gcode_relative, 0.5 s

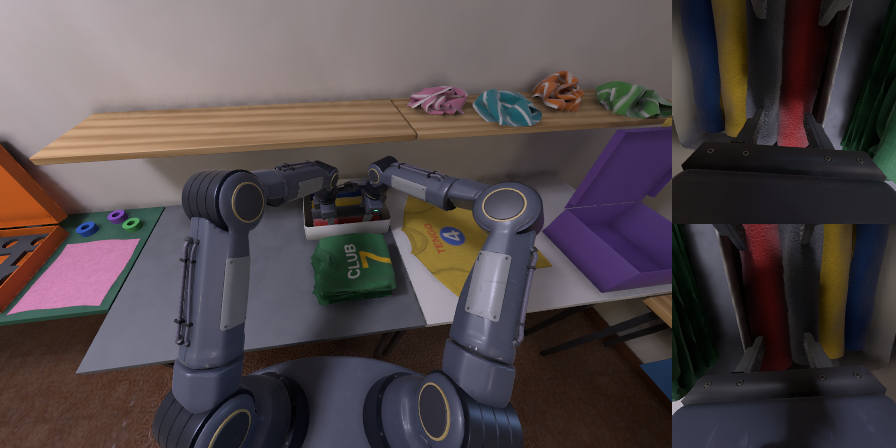R 633 -103 73, 24 14 -96, 96 12 25, 56. L 616 21 72, 26 -7 -96, -96 -12 -25, 57. Base. Head 0 48. Camera 53 0 654, 67 0 -74, 0 -100 0

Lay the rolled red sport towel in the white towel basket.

T1 G91 G1 X-2.9 Y-0.9 Z22.9 A1.1 B-8.9 C-0.1 S55.8
T2 G91 G1 X-3.1 Y-0.3 Z22.7 A1.1 B-8.8 C-0.1 S57.5
